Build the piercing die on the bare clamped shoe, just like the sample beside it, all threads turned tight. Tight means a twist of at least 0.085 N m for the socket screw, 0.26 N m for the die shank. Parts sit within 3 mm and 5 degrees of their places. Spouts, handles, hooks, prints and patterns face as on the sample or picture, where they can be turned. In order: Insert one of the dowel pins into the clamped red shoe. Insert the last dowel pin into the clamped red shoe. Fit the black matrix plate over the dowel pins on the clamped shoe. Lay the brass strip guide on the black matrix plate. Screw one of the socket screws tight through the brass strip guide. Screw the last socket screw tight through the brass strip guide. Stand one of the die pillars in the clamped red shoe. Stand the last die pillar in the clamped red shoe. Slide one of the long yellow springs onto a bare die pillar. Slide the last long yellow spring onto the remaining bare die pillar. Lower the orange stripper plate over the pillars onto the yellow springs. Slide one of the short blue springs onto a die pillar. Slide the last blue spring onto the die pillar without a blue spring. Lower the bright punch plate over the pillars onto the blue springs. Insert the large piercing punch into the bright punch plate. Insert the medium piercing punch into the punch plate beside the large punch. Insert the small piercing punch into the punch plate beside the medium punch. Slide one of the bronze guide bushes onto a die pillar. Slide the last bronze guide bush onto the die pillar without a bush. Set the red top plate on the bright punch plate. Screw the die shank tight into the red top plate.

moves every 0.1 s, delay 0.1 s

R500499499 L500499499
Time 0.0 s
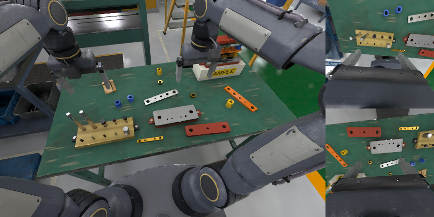C555 R529589347500600500402500480110e570534280 L437588332500600500598500520110e422533256 E488555

R500497499 L500497499
R500492499e500493500 L500492499e500493500
R500485499e500484500 L500485499e500484500
R500478499e500478500 L500478499e500478500
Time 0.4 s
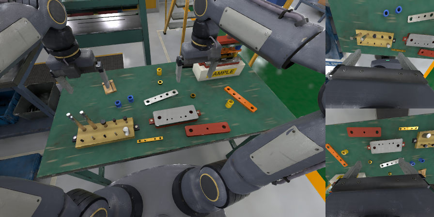C555 R529589347500600500402500480110e570535280 L437588333500600500598500520110e422534256 E488555

R500473498e500478500 L500473499e500478501
R500473499e500479500 L501473499e500479501
R500476499e500478500 L500476499e500478500
R500477499e500478501 L500477499e500478500
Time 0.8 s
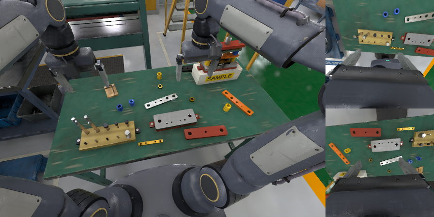C555 R529587347500600500402500480110e570536280 L437587333500600500598500520110e422534256 E488555

R501477499e500478500 L500477499e500478500
R501478499e500478500 L500478498e500478500
R500479499e500479500 L500479498e500478500
R500478499e500478501 L500478499e500478500
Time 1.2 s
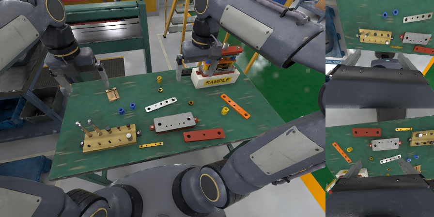C555 R529587347500600500402500480110e570536280 L437587332500600500598500520110e422535256 E488555

R500478499e500478501 L500478499e500478501
R500479499e500478500 L500479499e500478500
R500483499e500479500 L500483499e500479500
R500489498e500484500 L501490499e500484500
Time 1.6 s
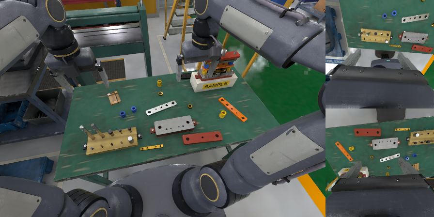C555 R529588347500600500402500480110e570534280 L437587333500600500598500520110e422533256 E488555

hold
hold
R500499499
hold
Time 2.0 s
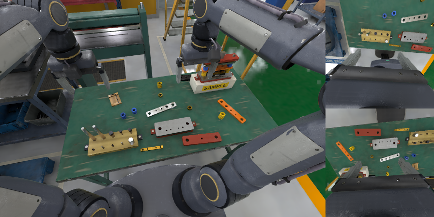C555 R529589347500600500402500480110e570534280 L437589333500600500598500520110e422533256 E488555

hold
R500499499 E507501
E525503
E544504
E550505
E537504
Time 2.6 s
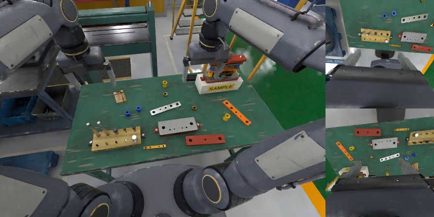C555 R537589344500600500401500487110e573534275 L445588337500600500599500513110e424533262 E493555

hold
hold
hold
hold
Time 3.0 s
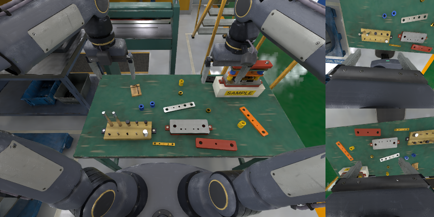C556 R551589339500600500400500500110e578534266 L459588343500600500600500500110e429533271 E500556

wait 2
B500499500
B498491500
B496477499
B493461499
